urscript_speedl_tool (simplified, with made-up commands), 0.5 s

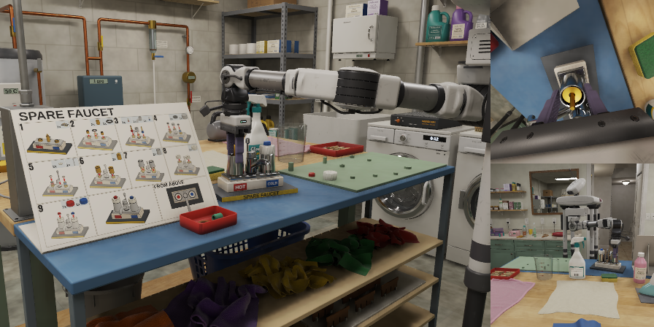R -27 239 1209, 0 100 0, -42 1 91, 45. Base. Camera 1208, 0 21 98, 100 -1 0

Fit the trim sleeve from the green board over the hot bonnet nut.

speedl(in_tool([0.001, 0.000, 0.009, 0.00, 0.00, 0.00]), a=5)
rq_move(115)
set_base([0.000, 0.000, 0.000])
